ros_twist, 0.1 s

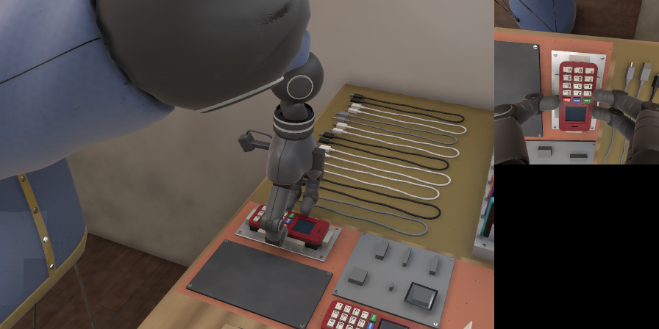R 507 249 16, 0 4 -100, 6 100 4, 50, tips 0 -37 157, 15 35 159, -15 35 159. Camera 709 -463 573, -31 80 -52, 93 37 1

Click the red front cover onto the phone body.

twist: {linear: {x: 0.001, y: 0.001, z: 0.039}, angular: {x: 0.00, y: 0.00, z: 0.00}}
gripper: {position: 0.034}
thumb: {thumb_x: 0.000, thumb_y: 0.000, thumb_z: 0.000}
index: {index_x: 0.000, index_y: 0.000, index_z: 0.000}
middle: {middle_x: 0.000, middle_y: 0.000, middle_z: 0.000}
